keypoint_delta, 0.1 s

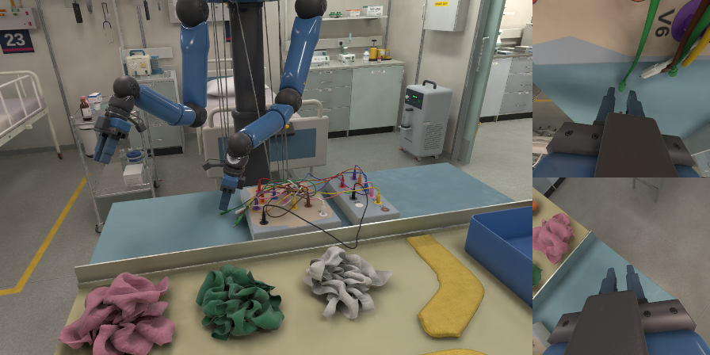R -496 376 972, -30 80 -52, -86 0 50, 21. L -163 587 1054, -30 95 2, -4 0 -100, 24. Base. Camera 630, -1 42 91, 100 3 0

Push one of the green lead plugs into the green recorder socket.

R500500500 L496509500507502500507502500 B500500500
